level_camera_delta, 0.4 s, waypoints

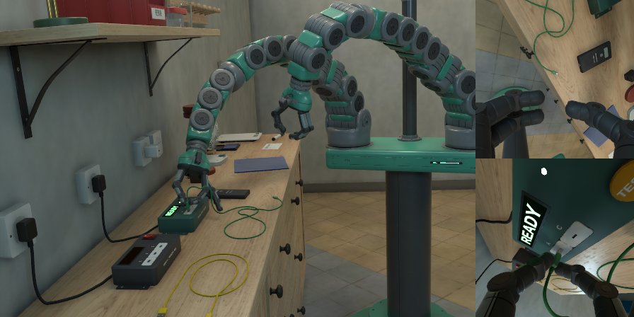R -168 411 1339, -17 77 -62, 89 38 23, 43, tips 0 -9 146, 12 96 134, -12 6 143. L 124 271 1453, -25 93 26, -71 -36 60, 22, tips 0 20 130, 12 -19 130, -12 -19 131. Camera 1279, -2 22 98, 100 8 0

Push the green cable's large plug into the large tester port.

R500500500500500500485t500511495i500500500m500488495 L500500500500500500499t500500500i500500500m500501500
